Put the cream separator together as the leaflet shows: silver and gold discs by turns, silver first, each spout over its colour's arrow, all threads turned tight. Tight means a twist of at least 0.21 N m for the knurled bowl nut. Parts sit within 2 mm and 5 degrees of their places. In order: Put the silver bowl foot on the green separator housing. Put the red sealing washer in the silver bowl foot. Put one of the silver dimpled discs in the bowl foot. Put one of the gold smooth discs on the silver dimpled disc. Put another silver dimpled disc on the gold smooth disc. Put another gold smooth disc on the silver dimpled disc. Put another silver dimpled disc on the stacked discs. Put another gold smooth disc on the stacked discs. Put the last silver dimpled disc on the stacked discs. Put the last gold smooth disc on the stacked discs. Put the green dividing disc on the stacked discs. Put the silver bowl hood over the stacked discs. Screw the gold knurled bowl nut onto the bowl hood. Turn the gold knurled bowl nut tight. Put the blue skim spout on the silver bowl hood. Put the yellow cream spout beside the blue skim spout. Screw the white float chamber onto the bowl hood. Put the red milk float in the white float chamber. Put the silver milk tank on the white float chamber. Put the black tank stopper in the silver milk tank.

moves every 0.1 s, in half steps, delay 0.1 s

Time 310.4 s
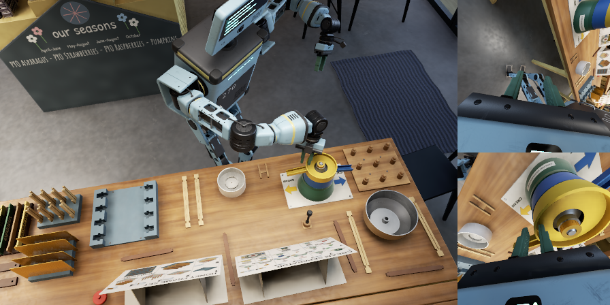C556 R557824453487595473593503464020e493758444 L589814582478583448443446438042e553768671

R499502498500500500480
hold
hold
R500502500
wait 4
R500500500
R500498500
hold
hold
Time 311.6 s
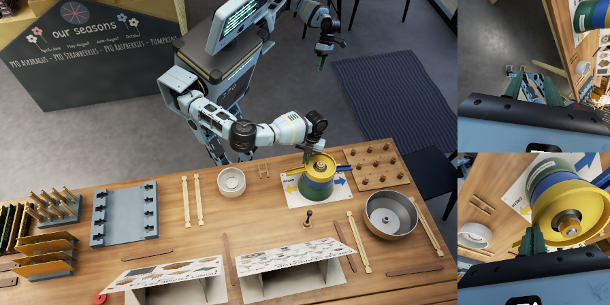C556 R557824452487595473593503464003e492758443 L589814582478583448443446438042e553768671

R503500501
R503504501
R500504500
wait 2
R500504500500500500517
hold
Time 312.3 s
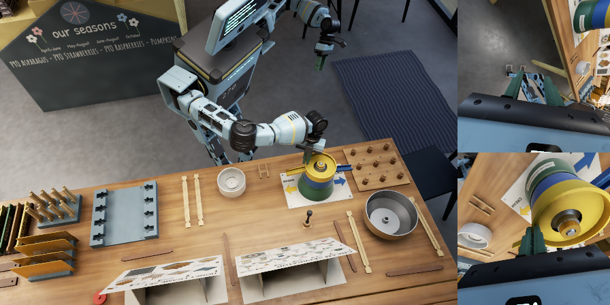C556 R558824453487595473593502464008e493758444 L589814582478583448443446438042e553768671

hold
R501504497
hold
hold
R499504498500500500480
hold
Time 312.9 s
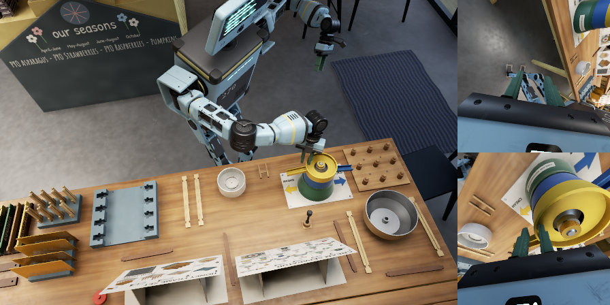C556 R558824453487595473593502464019e493758444 L589814582478583448443446438042e553768671

hold
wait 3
R500500500
hold
R497498499
hold
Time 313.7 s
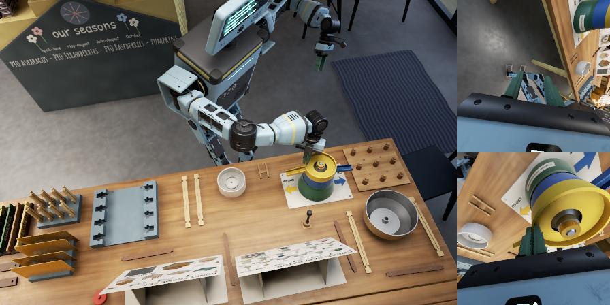C556 R557824453487595473593503464003e492758443 L589814582478583448443446438042e553768671

R499502498
R500504500
hold
R500504500
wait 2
R501502502
R501500502500502500500
hold
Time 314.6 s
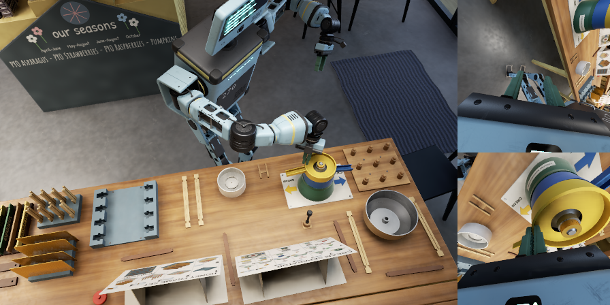C556 R557824452487595473593502464003e492758443 L589814582478583448443446438042e553768671

R501500502
hold
R500502500
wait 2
R500502500500500500517
hold
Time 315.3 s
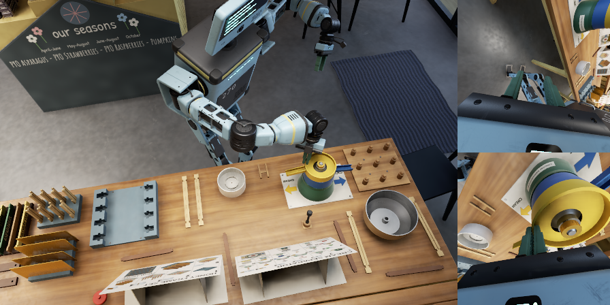C556 R557824453487595473593502464003e493758444 L589814582478583448443446438042e553768671

hold
hold
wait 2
R502502499500500500480
hold
hold
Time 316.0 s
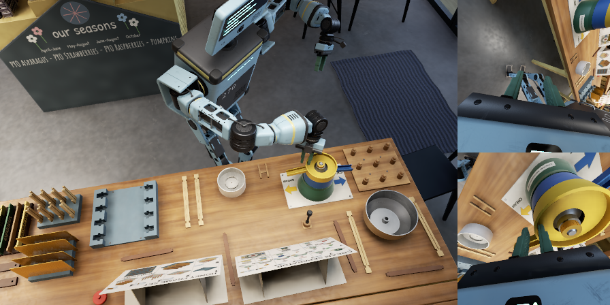C556 R557824453487595473593502464012e493758444 L589814582478583448443446438042e553768671

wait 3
R500500500
R499498498
hold
hold
R500502500
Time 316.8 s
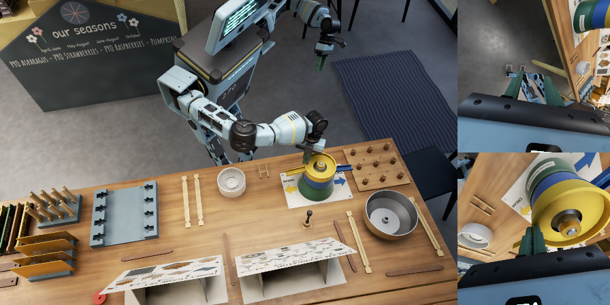C556 R557824453487595473593503464003e493758444 L589814582478583448443446438042e553768671

R500504500
hold
hold
R500502500500500500517
hold
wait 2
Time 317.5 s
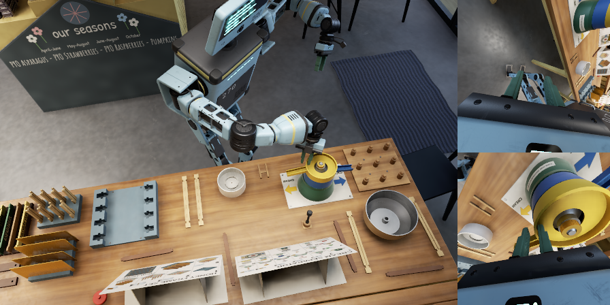C556 R557824453487595473593503464020e493758444 L589814582478583448443446438042e553768671

hold
hold
R502498499
R502494499500500500480
hold
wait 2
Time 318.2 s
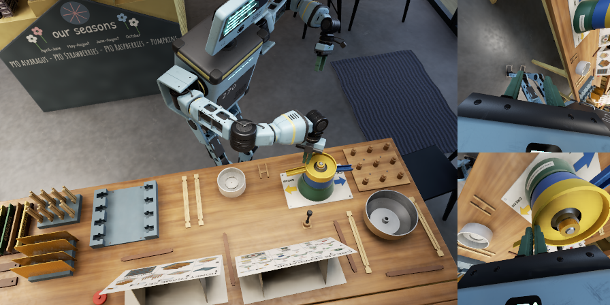C556 R558823453487595473593503464003e493758444 L589814582478583448443446438042e553768671

hold
hold
R500500500
R500498500
R498498501
R496498502
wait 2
R502500499
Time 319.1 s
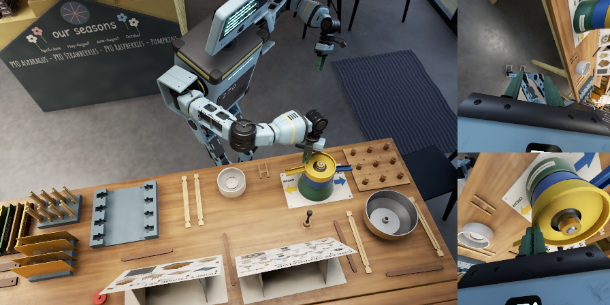C556 R557823453487595473593503464003e492757443 L589814582478583448443446438042e553768671

hold
R503504501
hold
R500504500
hold
hold
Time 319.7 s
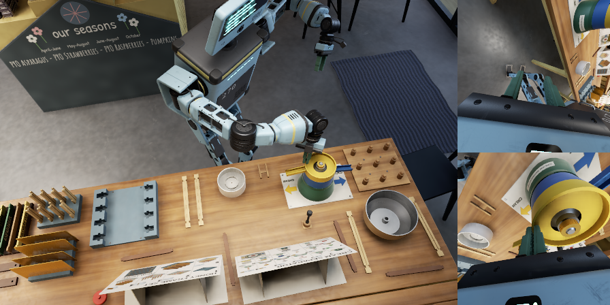C556 R557823453487595473593502464003e493758444 L589814582478583448443446438042e553768671

R500502500500500500517
hold
hold
hold
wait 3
R500484500
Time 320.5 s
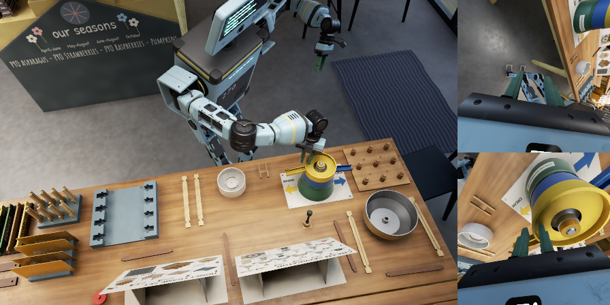C556 R558823453487595473593502464020e493758444 L589814582478583448443446438042e553768671

R496468500
R477460508502500499500
R453466516506500498500
R430492524509500496500
R416522528509500496500
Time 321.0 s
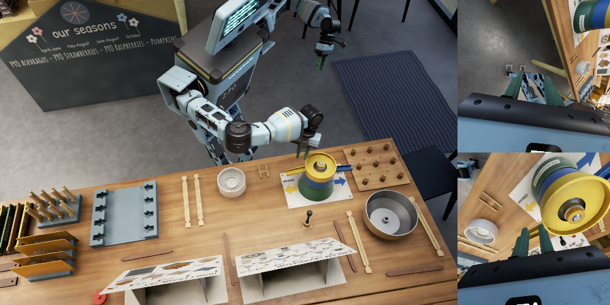C556 R548816456489597476593502464020e485753437 L590814582478582448443446438042e553768671

R410538528509500496500e434512454
R408540524511500495500e432514458
R408540518512500497500e425520458
R408542509512500497500e422524462
R409540496511498495500e412522464
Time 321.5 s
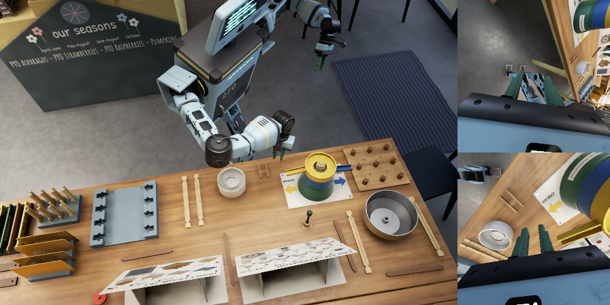C556 R526826460493598484593501464020e470757427 L589814582478582448443446438042e553768671

R409542487512498497500e403522468
R412540477512500497500
R415538469511500495503
R416538462509500496500
R419538459509498496500
